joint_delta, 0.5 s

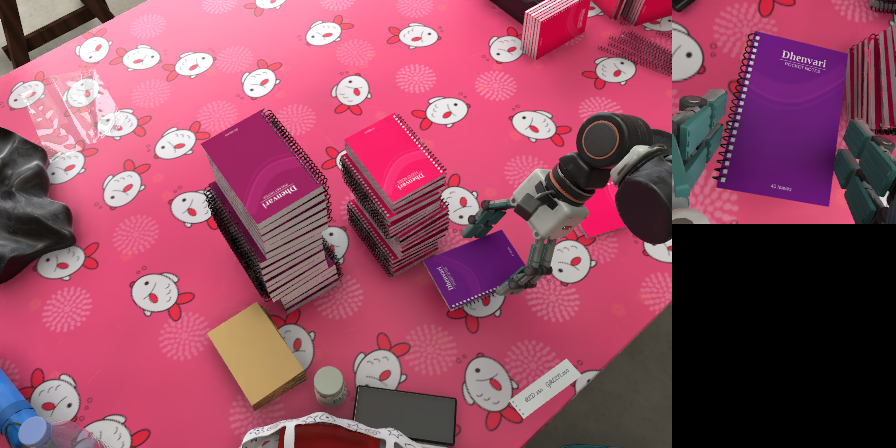R joints 58 28 153 34 87 94, 407 -333 83, 49 26 -83, 46 -89 0, 97. Torso joints 22. Camera 552 149 929, 10 -53 -84, -99 -10 -6

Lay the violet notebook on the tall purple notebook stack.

R495462466500497504490
